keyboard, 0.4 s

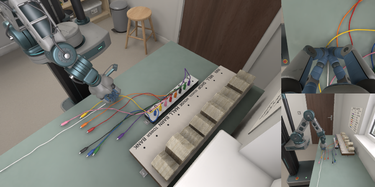R -163 633 466, 26 94 22, -7 24 -97, 3, tips 0 -9 158, 11 0 158, 0 13 160, -13 0 160. Camera 1404, -4 80 60, 100 5 0

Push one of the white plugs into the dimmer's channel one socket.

> r21 x3
